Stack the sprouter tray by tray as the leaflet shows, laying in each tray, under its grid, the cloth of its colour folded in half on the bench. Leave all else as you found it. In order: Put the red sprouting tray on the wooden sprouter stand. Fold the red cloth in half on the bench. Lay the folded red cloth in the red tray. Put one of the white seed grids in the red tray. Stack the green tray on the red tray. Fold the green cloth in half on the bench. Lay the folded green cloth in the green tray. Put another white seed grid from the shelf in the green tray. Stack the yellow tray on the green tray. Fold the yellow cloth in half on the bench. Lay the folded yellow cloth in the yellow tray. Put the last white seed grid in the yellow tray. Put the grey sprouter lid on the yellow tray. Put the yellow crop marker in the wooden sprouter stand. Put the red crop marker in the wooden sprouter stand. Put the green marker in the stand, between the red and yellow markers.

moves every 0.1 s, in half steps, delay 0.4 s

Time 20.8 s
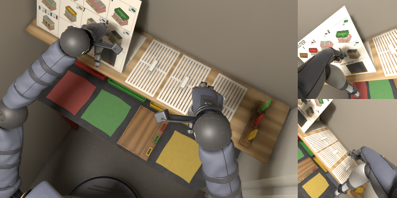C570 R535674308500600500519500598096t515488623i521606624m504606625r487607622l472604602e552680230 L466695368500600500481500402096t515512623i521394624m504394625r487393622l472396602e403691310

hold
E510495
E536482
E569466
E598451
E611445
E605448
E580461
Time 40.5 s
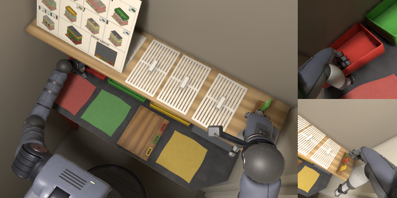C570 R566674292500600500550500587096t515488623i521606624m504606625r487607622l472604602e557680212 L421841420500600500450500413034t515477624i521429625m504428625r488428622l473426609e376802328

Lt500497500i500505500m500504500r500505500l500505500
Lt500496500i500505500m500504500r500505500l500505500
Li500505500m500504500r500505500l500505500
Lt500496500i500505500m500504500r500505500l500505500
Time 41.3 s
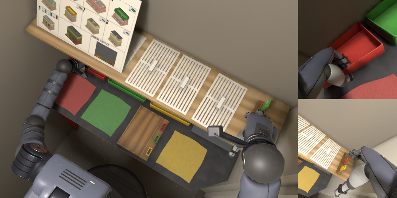C570 R566674292500600500550500587096t515488623i521606624m504606625r487607622l472604602e557680212 L421841420500600500450500413015t515469624i521440625m504438625r488440622l472438609e376802328

Lt500496500i500504500m500505500
Lt500496500i500501499m500505500r500501499
Lt501495498i500504498m500500499r500502499l501504500
Lt502483493i499510496m500502498r500503498
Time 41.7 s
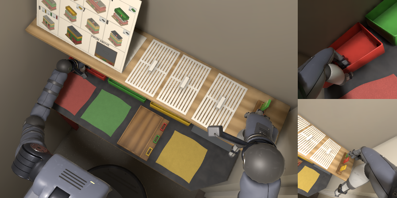C570 R566674292500600500550500587096t515488623i521606624m504606625r487607622l472604602e557680212 L421841420500600500450500413005t515464624i521445626m504443625r488446622l472444609e376802328

Lt503473487i499515493m500505496r501504498
Lt504470486i498517493m500507497r501505498
Lr501504498l500502499
Lt502472486m501505498
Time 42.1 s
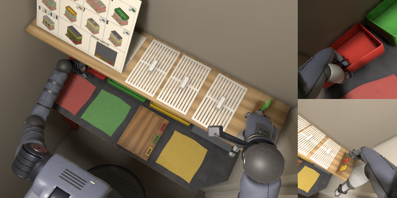C570 R566674292500600500550500587096t515488623i521606624m504606625r487607622l472604602e557680212 L421841420500600500450500414000t515462625i521447625m504447625r487448622l472447609e376802328

Lt501471486i494516492
Li493516492r500502499l500501500
hold
Ll502501500
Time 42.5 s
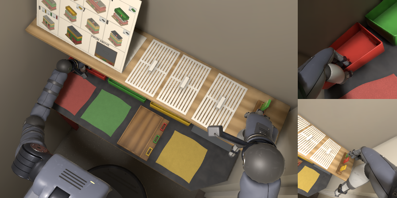C570 R566674292500600500549500587096t515488623i521606624m504606625r487607622l472604602e557680212 L421841420500600500450500413000t517461624i526449625m504449624r488449621l473450609e376802328

L498494501
L499482498
L498468497
L498456492501498502500
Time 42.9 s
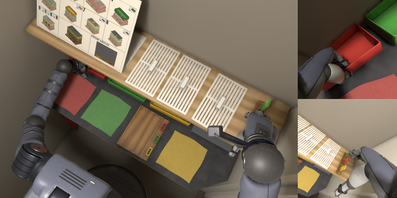C570 R566674292500600500550500587096t515488623i521606624m504606625r487607622l472604602e557680212 L421841420500600500450500414000t515461624i521448626m505448624r487449621l472451609e376802328

L497448486
L497448479
L498458476
L496470477i498520491l500502499
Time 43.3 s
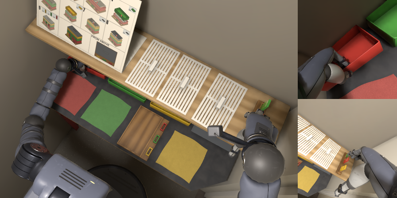C570 R566674292500600500550500587096t515488623i521606624m504606625r487607622l472604602e557680212 L420838420500600500450500414000t516460624i522448626m505448624r487449621l473450610e375801329

L496482484
L499492494
hold
hold
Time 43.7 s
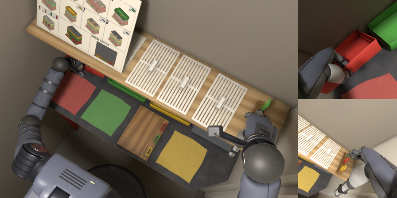C570 R566674292500600500549500587096t515488623i521606624m504606625r487607622l472604602e557680212 L420828416499600500451500413000t516460624i522447626m505448624r487450621l473450610e371800328

L500494491504504495500
L496486481509508492500t502474487i501521490r500501500
L494478469513512490500
L494474462516514488500e471512452
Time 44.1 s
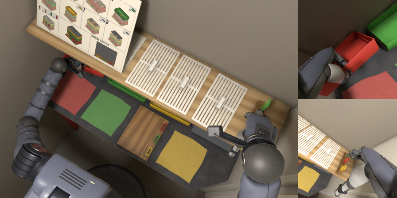C570 R566674292500600500550500587096t515488623i521606624m504606625r487607622l472604602e557680212 L419825414499600500451500413000t515459623i519446626m505448624r487450621l472451609e370800327

L497476458518516487500
L499480457518518487500
L499488457515520489500
L500494459511520491500
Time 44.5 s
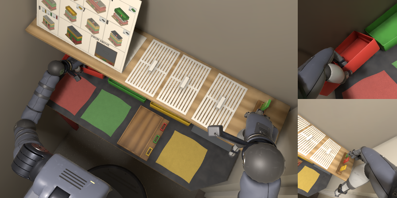C570 R566674292500600500549500587096t515488623i521606624m504606625r487607622l472604602e557680212 L419823411504600506446507416000t515459623i519447626m505448624r487450621l472451609e366801323

L502498460507524496500
L507498459502528499500
L509498458500528500500
L510500457500528500500
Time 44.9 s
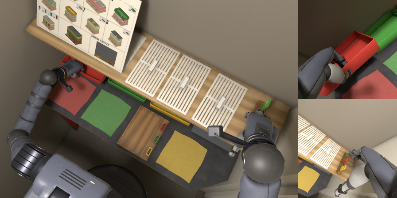C570 R566674292500600500549500587096t515488623i521606624m504606625r487607622l472604602e557680212 L419819402514598517437522425000t515459623i520446626m505448624r487450621l472451609e359803311

L515500457499528498500
L518500455499528498500
L521500456500528500500
L521500456500528500500
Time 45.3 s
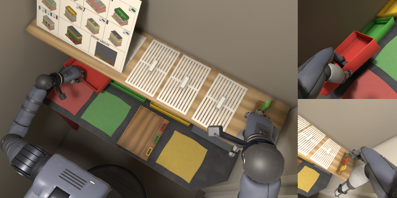C570 R566674292500600500550500587096t515488623i521606624m504606625r487607622l472604602e557680212 L420818394519597517426525438000t515459623i520446626m505448624r487450621l472451609e354801307

L525498458500528500500
L526500457500528500500
L528498461499528498500t501474487i499522489m500504498l500501500
L528500464499528498500
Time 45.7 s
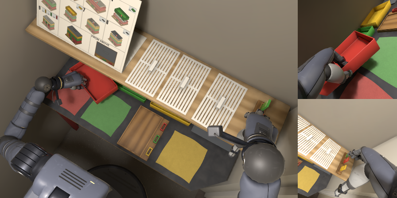C570 R566674292500600500549500587096t515488623i521606624m504606625r487607622l472604602e557680212 L424819384522597512414525456000t515459623i520446626m505448624r487450621l472451609e352799305

L529498465500528500500
L531498466500528500500i498521490r501501500l500501499
L533500470500528500500
L534500471499528498500e520508523
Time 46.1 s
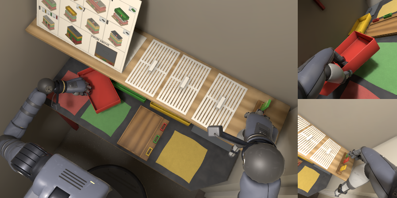C570 R566674292500600500550500587096t515488623i521606624m504606625r487607622l472604602e557680212 L430819374524597507406525475000t515459623i520447626m505448624r487450621l472451609e351798306

L539502471499528498500
L543502471500528500500
L547504473500528500500
L547504473499528498500
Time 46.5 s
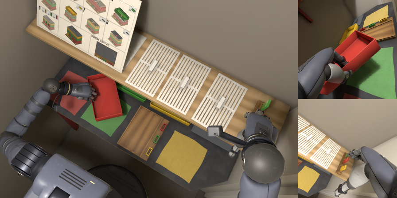C570 R566674292500600500550500587096t515488623i521606624m504606625r487607622l472604602e557680212 L436819367525597502403525495000t515459623i520447626m505448624r488450621l472451609e352798310

L550506474499528498500
L553506472500528500500t501474487i500522489l502501500
L554508474500526500500
L556510473500526500500
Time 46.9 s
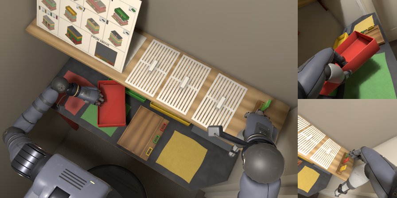C570 R566674292500600500550500587096t515488623i521606624m504606625r487607622l472604602e557680212 L445819361525597497404525516000t515459623i519447626m504448624r488450622l472451609e358800316

L557510475499528498500
L557510475501528497500
L557512475502528499500
L558514476500526500500
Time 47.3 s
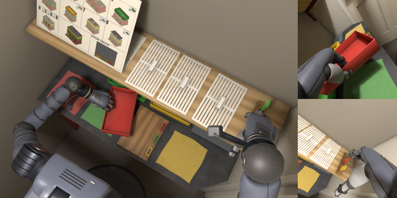C570 R566674292500600500550500587096t515488623i521606624m504606625r487607622l472604602e557680212 L457821355523597492410525535000t515459623i520447626m504448624r488450622l472450609e367802322

L560522475499522498500
L560530475499518498500
L549528481500514500500
L534522487500508500500
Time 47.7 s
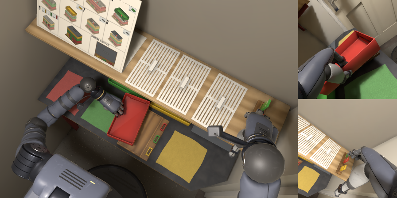C570 R566674292500600500550500587096t515488623i521606624m504606625r487607622l472604602e557680212 L469824349521597487419525553000t515459623i520447626m504448624r488450622l472450609e379804328

L517512493
Lm500503498l500502499
Lt500475488
hold
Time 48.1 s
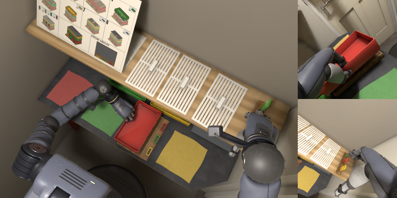C570 R566674292500600500550500587096t515488623i521606624m504606625r487607622l472604602e557680212 L481829344519597484428525564000t515459623i520447626m504448624r488450622l472450609e392806330

L500500500
L499508498501500497500
L498516497502498496500
L496518498502496495500
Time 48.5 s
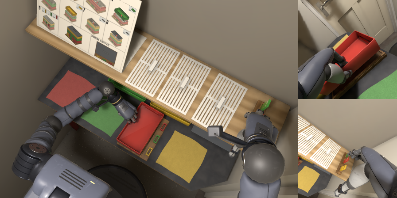C570 R566674292500600500549500587096t515488623i521606624m504606625r487607622l472604602e557680212 L483831343519597483428525565000t515459623i520447626m504448624r488450622l472451609e394806330

L496516498500496496500
L498510497
L499504498
hold
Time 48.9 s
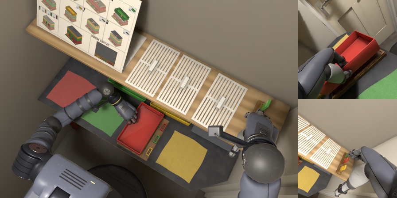C570 R566674292500600500550500587096t515488623i521606624m504606625r487607622l472604602e557680212 L483833343520597484428525565000t515459623i520447626m504448624r488450622l472451609e393807329

Lm500503499l502501499
L500500500
L500502500
L502506499500498500500
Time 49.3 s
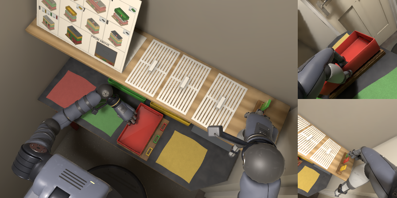C570 R566674292500600500550500587096t515488623i521606624m504606625r487607622l472604602e557680212 L483835343522596485428527564000t515459623i520447626m504448624r488450622l472451609e392808327

L501508497i499523489r499500500
L499508498
L500508500
L500508500
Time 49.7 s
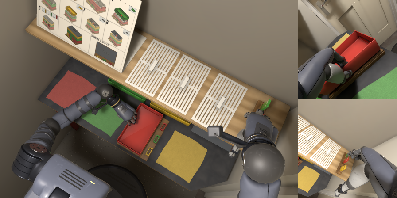C570 R566674292500600500550500587096t515488623i521606624m504606625r487607622l472604602e557680212 L483836343522596485427527563000t515459623i520447626m504448624r488450622l472450609e392808327

hold
hold
L500502500501500502500t499481492i499517493m500502499r500501500l501501500
Lt500493498i500506498m500501500l500501500
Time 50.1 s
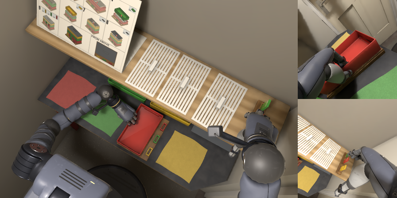C570 R566674292500600500550500587096t515488623i521606624m504606625r487607622l472604602e557680212 L483838343522596485427526563000t515459623i521447626m504448624r487449622l472450609e392808326

Lt500501500i499499500m500499500r500499500l500499500
Lt498502500i496498500m500497500r500497500
Lt498503500i498497500m500496500r500495500l500497500
Lt499504500i499496500m500495500r500495500l500496500
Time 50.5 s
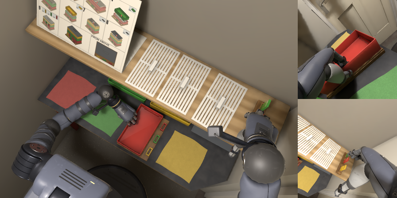C570 R566674292500600500550500587096t515488623i521606624m504606625r487607622l472604602e557680212 L483838343521597486427526563000t517460624i525447626m504448624r487450622l473450609e392808326

Lt499513500i499486499m500488500r500484500l499484500
L500500500t500518500i499480499m500486500r500481500l499479501
Li500485499m500485500
Lm500490501r501490500l500489500
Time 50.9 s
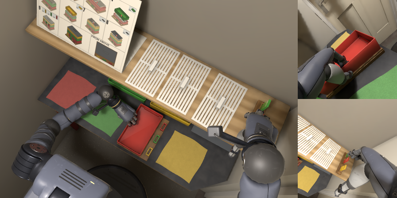C570 R566674292500600500549500587096t515488623i521606624m504606625r487607622l472604602e557680212 L483838343521597486427526563004t516463624i522443626m504445625r487446622l472448609e392808326

Li500499500l501494499
hold
hold
hold
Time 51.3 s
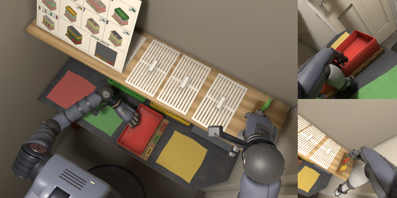C570 R566674292500600500550500587096t515488623i521606624m504606625r487607622l472604602e557680212 L483838343521597485427526563038t515479624i521425625m504429625r487428622l471428610e392808326

hold
R500492500e500492500 L500492500e502496495
R500478500e500478500 L500478500e502482495
R499464498e500464500 L499464498e501466497
R499454498e498456501 L499454498e498458501
R500446500e496452505 L500448500e498456501
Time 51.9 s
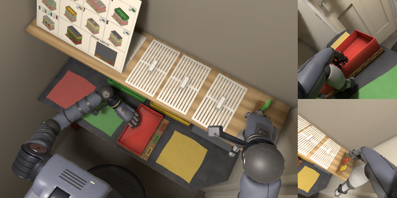C570 R566674292500600500550500587096t515488623i521606624m504606625r487607622l472604602e557680212 L483838343521597485427526563041t515481624i521425626m504426625r488424622l472423609e392808326

R500452500e498454504 L500452500e498456501
R498456501e498456501 L500456500e498458501
R500460500e500460500 L500458500e500460500
R500460500e500460500 L500460500e500460500
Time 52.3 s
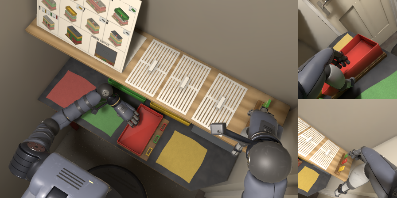C570 R566667292500600500549500587096t515488623i521606624m504606625r487607622l472604602e557673212 L483831342521597485427526563041t515481624i521425626m504426625r488424622l472423609e392802326

R500462500e502462499 L500462500e499460498
R500460500e502460499 L500460500e499460498
R500460500e502460499 L500460500e499460498
R499462498e501460497 L500462500e499460498
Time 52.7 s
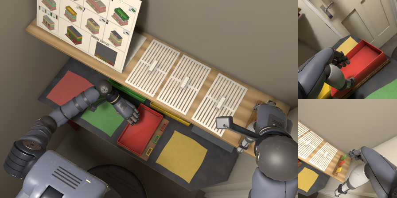C570 R566657292500600500550500587096t515488623i521606624m504606625r487607622l472604602e556664213 L483821342521597485427526563041t515481624i521425626m504426625r488424622l472423609e392793326

R499470498e506466494 L500470500e498462497
R500482500e506478494 L500482500e500474496
Le499490498
hold
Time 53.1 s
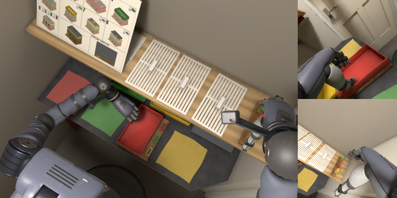C570 R566648292500600500550500587096t515488623i521606624m504606625r487607622l472604602e556655213 L483812342522597486427526563041t515481624i521425626m504426625r488424622l472423609e392784326

R500500500
hold
hold
L499500503500498500500
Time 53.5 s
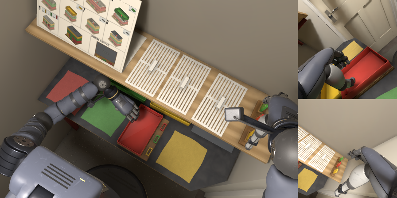C570 R566644292500600500549500587096t515488623i521606624m504606625r487607622l472604602e557650212 L483808342522597485427526563041t515481624i521425626m504426625r488424622l472423609e392779325

L500502516500490500500
L497506539502478503500e499506489
L489510566503462505500e502510483
L480516590501448506500e500512479
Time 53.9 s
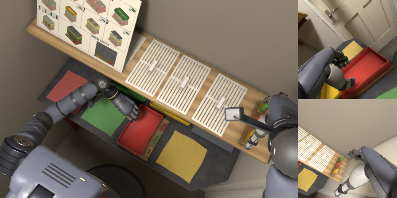C570 R566644292500600500549500587096t515488623i521606624m504606625r487607622l472604602e557650212 L483808343521597485427526563041t515481624i521425626m504426625r488424622l472423609e392779326

L464520610502436508500e498514476
L444528624500426509500e499516470
L420534630499416510500e497518467
L394542629497412511500e495518464
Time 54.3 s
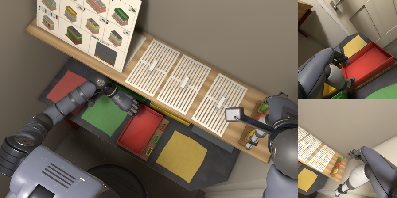C570 R566644292500600500549500587096t515488623i521606624m504606625r487607622l472604602e557650212 L482809351521597490417524551041t515481624i521425626m504426625r488424622l472423609e392780324

L369550618494412510500e496518461
L352556600494412510500e496516461
L344558577495418512500e494514462
L345556556495426512500e495512464
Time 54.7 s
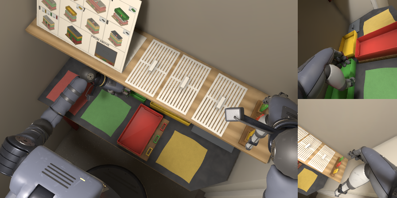C570 R566644292500600500550500587096t515488623i521606624m504606625r487607622l472604602e557650212 L470815377518598500402518501041t515481624i521425626m504426625r488424622l472423609e392783318

L358550534496436509500e496512468
L381542517496450509500e496510472
L412530506498464508500e498506480
L448518502498478505500e500502488
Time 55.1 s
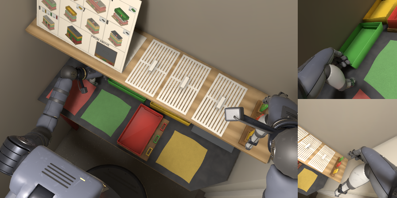C570 R566644292500600500549500587096t515488623i521606624m504606625r487607622l472604602e557650212 L444825397511599503416511447041t515481624i521425626m504426625r488424622l472423609e391786310

L478506501
L496502500501498502500
hold
hold
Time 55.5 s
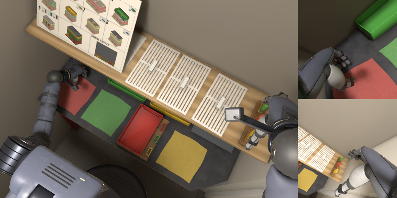C570 R566644292500600500549500587096t515488623i521606624m504606625r487607622l472604602e557650212 L414836403503600502447503415041t515481624i521425626m504426625r488424622l472423609e390788305

L500514500
L500528500
L500536500
L501532502
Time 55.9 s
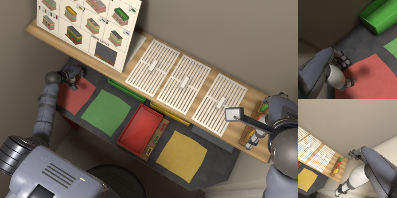C570 R566644292500600500549500587096t515488623i521606624m504606625r487607622l472604602e557650212 L411837403501600502451503413041t515481624i521425626m504426625r488424622l472423609e390788304

L500520500
L500506500
hold
hold
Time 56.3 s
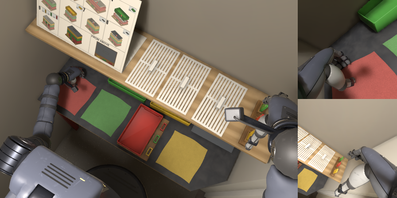C570 R566644292500600500550500587096t515488623i521606624m504606625r487607622l472604602e557650212 L411842403501600502450502413041t515481624i521425626m504426625r488424622l472423609e390788304

L500500500
L500504500
L500506500
L500506500
L500508500t500499501
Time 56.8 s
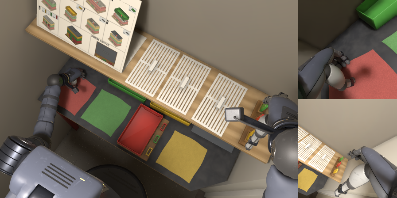C570 R566644292500600500550500587096t515488623i521606624m504606625r487607622l472604602e557650212 L411844403501600502450503413041t515481624i521425626m504426625r488424622l472423609e390788305

hold
hold
hold
Lt500495500i500505500m500504500r500505500l500505500
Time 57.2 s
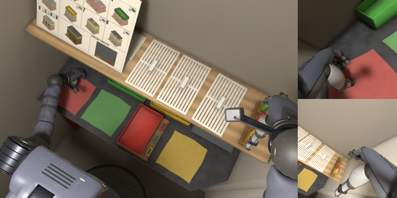C570 R566644291500600500549500587096t515488623i521606624m504606625r487607622l472604602e557650212 L411845404501600502450503413041t515482624i521425626m504426625r488424622l472423609e391788305

Lt500494500m500505500l500506500
L499508498i500506500m500505500r500506500l500506500
Lt500494500i500506500m500505500r500506500l500505500
L500506500t500493500i500506500m500505500r500506500l500505500
Lt500498500i500506500m500505500r500506500l500505500
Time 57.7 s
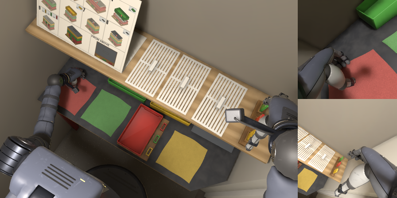C570 R566644291500600500549500587096t515488623i521606624m504606625r487607622l472604602e557650212 L411845404501600502450502413041t515482625i521426626m504426625r488425622l472424609e391788305

Lt500498499i500506500m500505500r500506500l500505500
Li500506500m500505500r500506500l500505500
Li500506500m500505500r500506500l500505500
Li500506500m500506500r500506500l500505500
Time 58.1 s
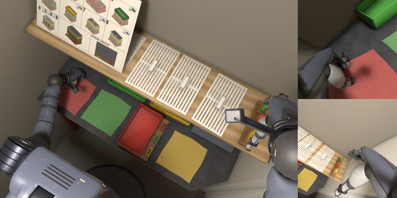C570 R566644291500600500549500587096t515488623i521606624m504606625r487607622l472604602e557650212 L411845403501600502450502413032t515480625i521434626m504433625r488433622l472431609e390788305

Li500507500m500506500r500506500l500505500
L500508500i500508499m500506500r500506500l500505500
Li500509499m500506500r500506500l500505500
Li500505499m500506500r500506499l500505500
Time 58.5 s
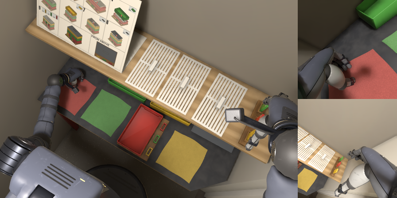C570 R566644291500600500550500587096t515488623i521606624m504606625r487607622l472604602e557650212 L411845404501600502450502413026t515481625i521441626m504439626r488440622l472438609e390788305

Li500501499m500506499r500506499l500505500
Lt500496500i500501500m500502499l500506500
Lt500487498i500505498m500504498r500502500
Lt501479496i499510497m500504498
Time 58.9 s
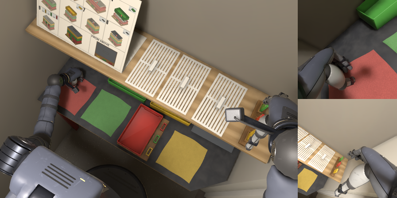C570 R566644291500600500550500587096t515488623i521606624m504606625r487607622l472604602e557650212 L411845404501600503451503413018t515479624i521447626m504446626r488448622l472444609e391788305

Lt502474493i499513494m501506497
L501508502t502478494i499510496m501506498
hold
Lt502485495m500504499
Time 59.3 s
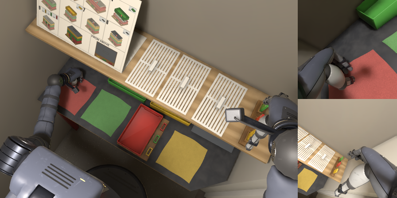C570 R566644291500600500550500587096t515488623i521606624m504606625r487607622l472604602e557650212 L411845404501600502450503413012t515477624i521450625m504450625r488453621l472450609e391788305

Lt502485495i496506497m500504499
L500506500
hold
L499508498i497508496
